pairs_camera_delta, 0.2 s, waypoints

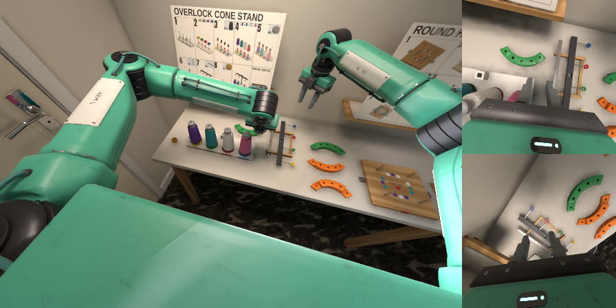R 310 -214 640, -1 59 81, 57 67 -48, 42. L 123 -107 647, 14 14 98, 96 21 -16, 29. Base. Camera 584, 0 -58 -81

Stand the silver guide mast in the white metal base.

R: position x=+0 y=+0 z=+0 rotation rx=+0.3 ry=+0.2 rz=-0.3 | L: position x=+50 y=+21 z=+18 rotation rx=+0.1 ry=+0.3 rz=-0.1 | base forward=+0 left=+0 turn_left=+0.0
